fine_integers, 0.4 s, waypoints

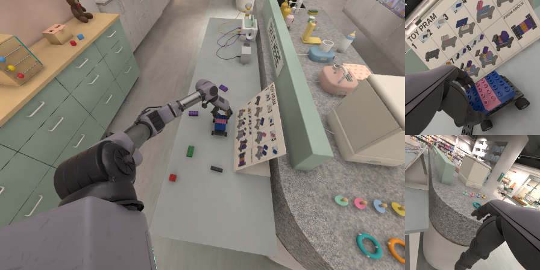R 413 -301 191, 11 24 -96, 94 30 18, 96, tips 15 -12 123, 26 105 124, 5 106 125, -16 106 122, -40 102 103. L 506 560 78, 1 -1 -100, -87 49 -1, 57, tips 16 -11 124, 24 -83 125, 5 -83 125, -12 -43 56, -28 -40 51. Base. Head 68 57. Camera 187 65 770, 20 50 -84, 93 -37 0
41277,-30081,19094,-17796,-24919,-4037,9600,1501,-1205,12306,2592,10542,12444,500,10633,12532,-1610,10618,12174,-3972,10202,10318,50551,55967,7813,-15919,27070,-125,5739,1564,-1076,12417,2378,-8311,12542,500,-8317,12482,-1181,-4326,5582,-2778,-4030,5077,0,0,0,11902,9985

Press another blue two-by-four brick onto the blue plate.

41274,-30081,19018,-17829,-24868,-3963,9600,1499,-1201,12307,2592,10539,12445,500,10631,12533,-1610,10615,12175,-3972,10200,10320,49787,55972,6052,-16007,27134,-19,4306,1766,-4348,11742,2277,-6499,12328,500,-6637,12206,-1162,-4239,5576,-2736,-3949,5071,3,27,3,11893,9985
